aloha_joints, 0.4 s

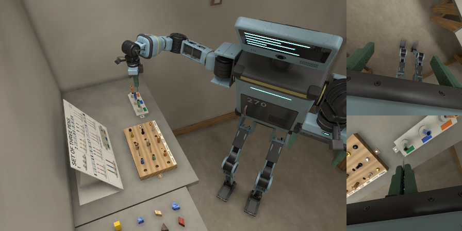R joints 117 110 -78 98 -88 104 -134, 262 -664 215, 0 1 -100, -85 -53 0, 4. L joints 142 34 -79 87 -68 115 -120, 484 193 412, 0 0 -100, 0 -100 0, 110. Torso joints 413. Base. Camera 1069 91 988, -61 -40 -68, -53 85 -2
[2.474, 0.596, -1.378, 1.512, -1.188, 2.016, -2.099, 1.00, 2.049, 1.916, -1.355, 1.710, -1.539, 1.812, -2.336, 0.04, 0.413, 0.000, 0.000, 0.000]

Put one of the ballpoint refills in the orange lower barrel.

[2.479, 0.594, -1.376, 1.508, -1.186, 2.020, -2.099, 1.00, 1.936, 1.970, -1.310, 1.430, -1.560, 1.754, -2.666, 0.00, 0.412, 0.000, 0.000, 0.000]
